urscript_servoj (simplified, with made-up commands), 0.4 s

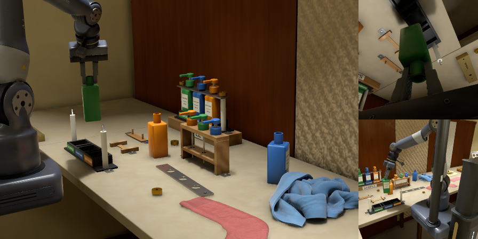R joints -31 13 102 17 51 -51, 377 254 254, 11 34 -94, -96 29 0, 23. Torso joints 494. Base. Camera -243 -1394 549, 48 85 -24, 87 -50 -3
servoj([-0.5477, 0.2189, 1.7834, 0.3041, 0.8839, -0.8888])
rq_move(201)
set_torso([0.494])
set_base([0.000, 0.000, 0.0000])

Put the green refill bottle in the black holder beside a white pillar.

servoj([-0.7049, 0.4449, 1.7068, 0.3853, 0.7788, -1.0920])
rq_move(213)
